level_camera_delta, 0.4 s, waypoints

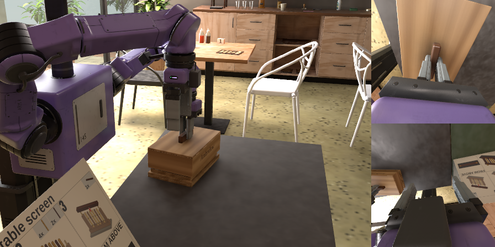R -12 330 907, 0 100 0, -25 0 -97, 94. L 4 533 1299, 0 100 0, 90 0 -44, 16. Base. Camera 657, 0 36 93, 100 -1 0

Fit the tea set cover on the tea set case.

R500500500 L499511500500500500484 B500500500
